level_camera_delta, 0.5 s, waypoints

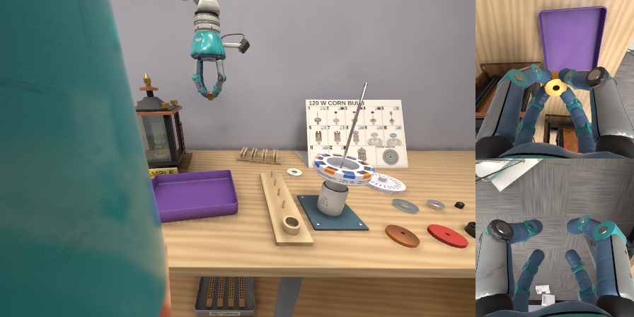R 345 -20 -261, 1 100 -1, 73 -1 -68, 41, tips 0 -27 123, 27 0 123, 0 27 123, -27 0 123. L -72 12 460, -1 100 1, 77 2 -64, 17, tips 0 15 122, 14 0 122, 0 -16 123, -17 0 122. Base. Head 57 24. Camera 1075, 0 41 91, 100 0 0

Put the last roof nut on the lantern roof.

R501499502500500500499t500500500i500500500m500500500 L499500501500500500485t500471478i460499461m499542460r541500463 B485489643
